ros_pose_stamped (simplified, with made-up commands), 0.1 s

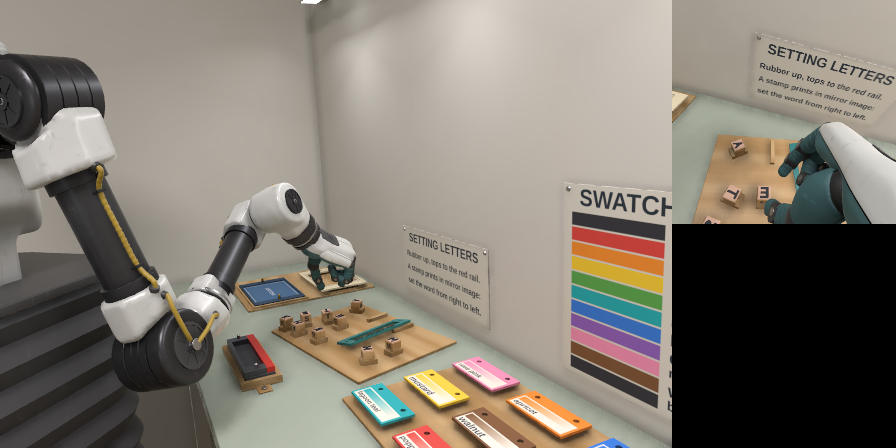R 464 -327 111, 32 25 -91, 59 -80 -1, 15, tips 15 26 124, 15 67 125, 6 44 74, -10 40 66, -21 39 60. Base. Camera -433 -726 409, 91 38 -18, 38 -92 -7
pose: {position: {x: 0.4639, y: -0.3269, z: 0.1106}, orientation: {x: -0.929, y: -0.306, z: -0.195, w: 0.069}}
gripper: {position: 0.0146}
thumb: {thumb_x: 0.0150, thumb_y: 0.0260, thumb_z: 0.1243}
index: {index_x: 0.0154, index_y: 0.0674, index_z: 0.1250}
middle: {middle_x: 0.0061, middle_y: 0.0438, middle_z: 0.0742}
ring: {ring_x: -0.0100, ring_y: 0.0401, ring_z: 0.0663}
little: {little_x: -0.0215, little_y: 0.0392, little_z: 0.0599}
base: {forward: 0.0000, left: 0.0000, turn_left: 0.000}

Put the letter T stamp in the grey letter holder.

pose: {position: {x: 0.4909, y: -0.3068, z: 0.0735}, orientation: {x: -0.930, y: -0.303, z: -0.197, w: 0.063}}
gripper: {position: 0.0157}
thumb: {thumb_x: 0.0151, thumb_y: 0.0258, thumb_z: 0.1240}
index: {index_x: 0.0151, index_y: 0.0686, index_z: 0.1251}
middle: {middle_x: 0.0060, middle_y: 0.0438, middle_z: 0.0736}
ring: {ring_x: -0.0101, ring_y: 0.0401, ring_z: 0.0664}
little: {little_x: -0.0208, little_y: 0.0393, little_z: 0.0596}
base: {forward: -0.0002, left: 0.0001, turn_left: 0.000}
